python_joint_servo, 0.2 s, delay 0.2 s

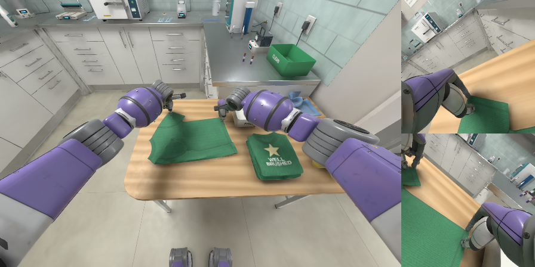R joints 86 25 -75 66 43 -51 39, 660 -109 821, 0 -1 -100, 98 17 0, 9, tips 15 30 125, 16 64 126, 6 44 75, -10 40 67. L joints 83 15 -56 47 24 -59 51, 704 164 820, 0 0 -100, -96 -29 0, 7, tips 15 -31 124, 15 -63 125, 7 -43 74, -10 -41 66. Torso joints 441. Base. Head 0 52. Camera 158 0 1318, 62 0 -78, 0 -100 0
right.servo_j([1.503, 0.437, -1.308, 1.153, 0.742, -0.883, 0.681])
right.gripper.move(0.009)
right.move_thumb(0.015, 0.030, 0.125)
right.move_index(0.016, 0.064, 0.126)
right.move_middle(0.006, 0.044, 0.075)
right.move_ring(-0.010, 0.040, 0.067)
left.servo_j([1.449, 0.256, -0.985, 0.826, 0.418, -1.038, 0.888])
left.gripper.move(0.007)
left.move_thumb(0.015, -0.031, 0.124)
left.move_index(0.015, -0.063, 0.125)
left.move_middle(0.007, -0.043, 0.074)
left.move_ring(-0.010, -0.041, 0.066)
torso.move(0.441)
base.move(0.000, 0.000, 0.000)
head.move(-0.002, 0.902)

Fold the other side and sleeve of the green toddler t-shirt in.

right.servo_j([1.496, 0.433, -1.309, 1.147, 0.735, -0.876, 0.684])
right.move_index(0.015, 0.064, 0.126)
right.move_middle(0.006, 0.044, 0.074)
left.servo_j([1.446, 0.252, -0.986, 0.820, 0.415, -1.031, 0.889])
left.move_ring(-0.010, -0.041, 0.065)
